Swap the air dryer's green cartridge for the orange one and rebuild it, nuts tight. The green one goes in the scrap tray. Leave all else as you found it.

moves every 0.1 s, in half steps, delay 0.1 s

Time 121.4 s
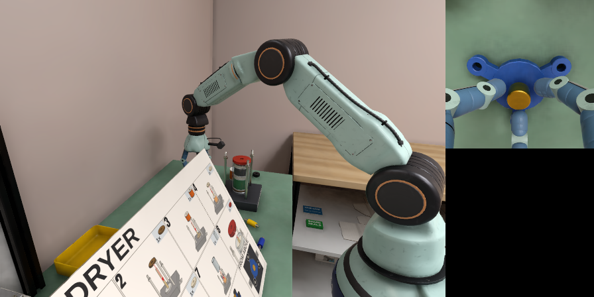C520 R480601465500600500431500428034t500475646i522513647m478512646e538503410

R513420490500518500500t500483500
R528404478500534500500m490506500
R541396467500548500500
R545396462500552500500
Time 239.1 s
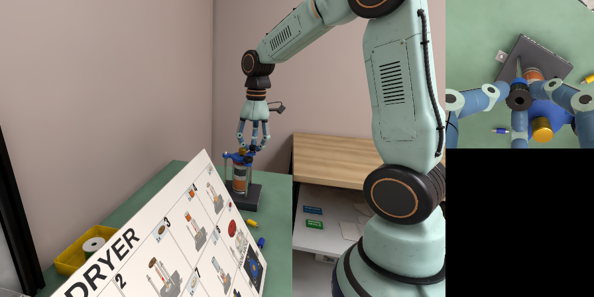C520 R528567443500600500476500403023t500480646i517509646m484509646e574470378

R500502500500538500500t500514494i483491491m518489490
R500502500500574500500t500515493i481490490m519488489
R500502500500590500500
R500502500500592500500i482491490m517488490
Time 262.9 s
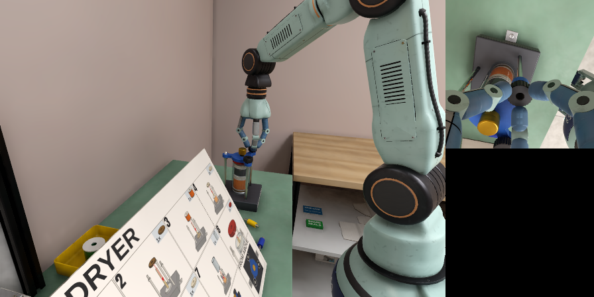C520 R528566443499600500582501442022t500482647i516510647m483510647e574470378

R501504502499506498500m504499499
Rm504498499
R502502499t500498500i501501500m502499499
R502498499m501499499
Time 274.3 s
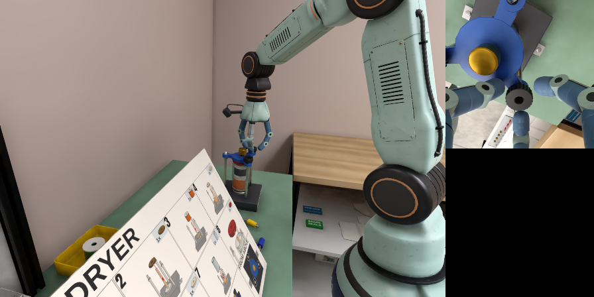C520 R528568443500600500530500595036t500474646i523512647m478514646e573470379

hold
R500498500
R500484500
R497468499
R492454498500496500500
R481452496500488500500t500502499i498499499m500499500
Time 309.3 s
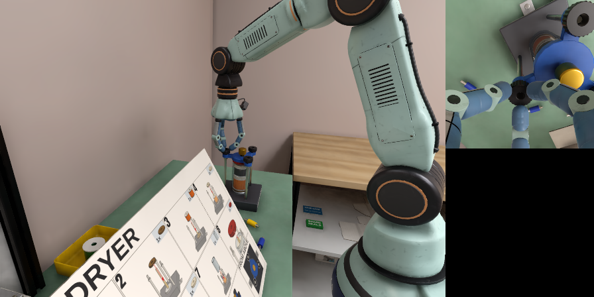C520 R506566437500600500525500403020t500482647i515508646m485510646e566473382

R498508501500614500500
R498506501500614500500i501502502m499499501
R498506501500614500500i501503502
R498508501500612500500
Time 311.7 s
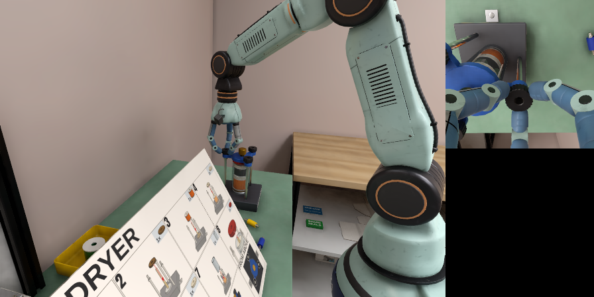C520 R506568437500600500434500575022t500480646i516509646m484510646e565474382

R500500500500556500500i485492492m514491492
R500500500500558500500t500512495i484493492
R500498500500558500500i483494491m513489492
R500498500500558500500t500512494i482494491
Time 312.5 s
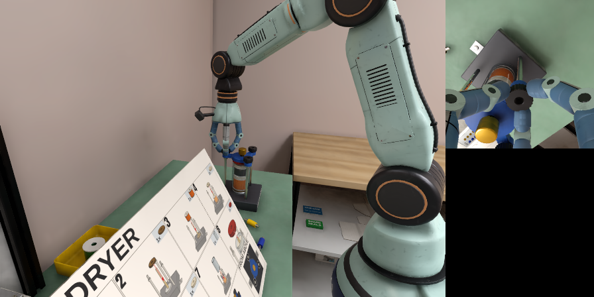C520 R506569437500600499509501600021t500481646i518506645m486512645e565474383

R498498501502534499500i477496489m513483490
R498498501500512500500
Ri476498489m512480490
hold
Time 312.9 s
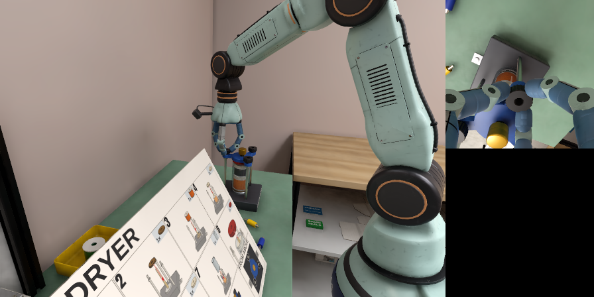C520 R506568437500600500529500596021t500480645i517505645m486513646e565474382

Rt500512495i485495493m512487492
R500498500500502500500t500504499i494500498m504495498
Rt500499500i501501500m499501500
Rt500497500i502502500m497501500
Rt500496500i503503500m496502500
hold
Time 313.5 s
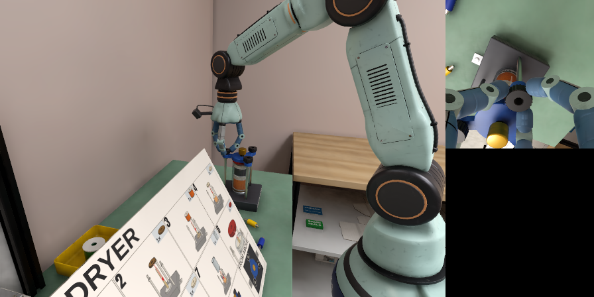C520 R506568437500600500529500596026t500478646i519505645m485515646e565473382

Ri503503500m496501500
Rt500498500i503504500m496499500
Ri502505501m496498501
Rt500498500m497498501
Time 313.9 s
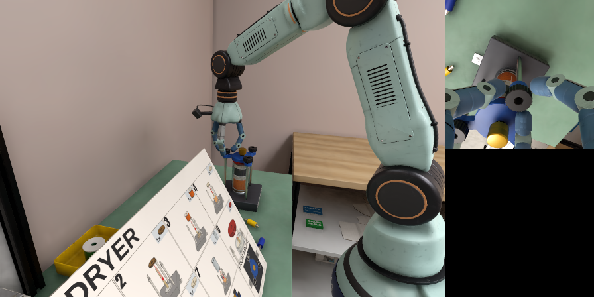C520 R506568437500600500529500596033t500475646i522509645m481516646e565473382

hold
Ri500501500m499499500
Rm499500500
Ri500501500
hold
R500498500t500496501i504502501m497502500
R500484500
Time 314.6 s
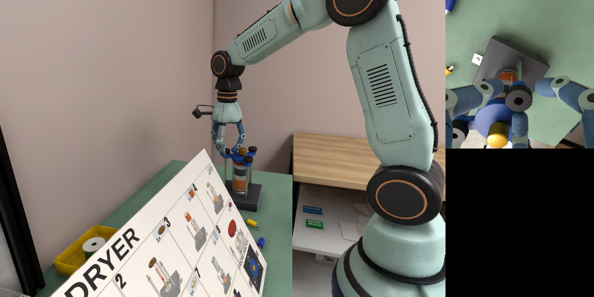C520 R506568437500600500529500596039t500472646i524513646m476514647e565473382

R502464499t500494500i505503500m495503500
R508438495t500487500i512507500m488507500
R519420486m489506500
R539414468
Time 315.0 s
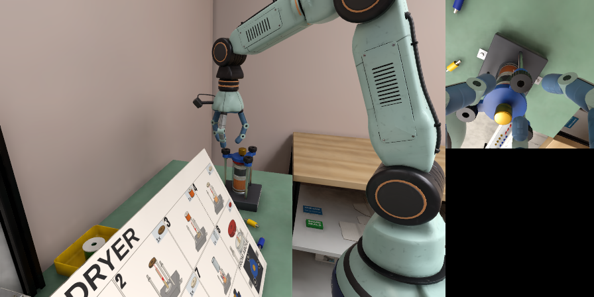C520 R507558436499600500529500596059t500462647i532518647m468519647e568472380

R559414451
R568420446
R564424448
R548444460
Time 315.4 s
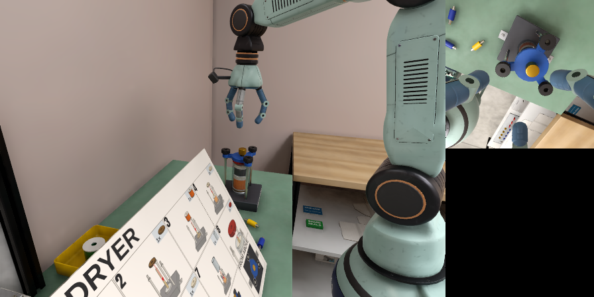C520 R521538425499600500529500596069t500458647i537521647m463522647e584467365

R531464474
R514484489
hold
hold
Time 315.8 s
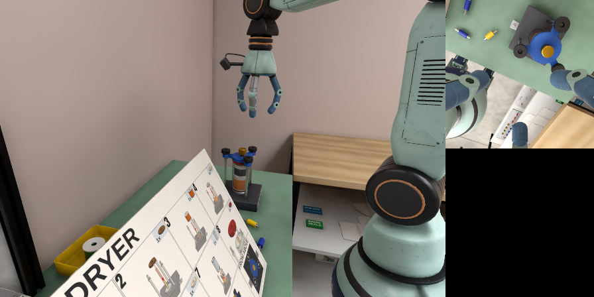C520 R525533421499600500529500596069t500458647i537521647m463522647e588467361

hold
hold
hold
hold
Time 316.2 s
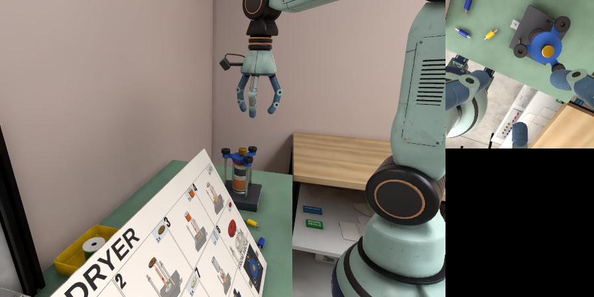C520 R525533421500600500529500596069t500458647i537521647m463522647e588467361

hold
hold
hold
hold
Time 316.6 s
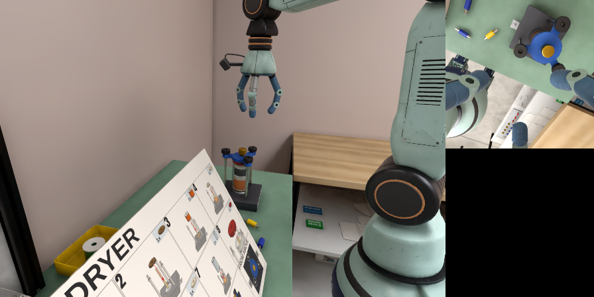C520 R525533421500600500529500596069t500458647i537521647m463522647e588467361

done
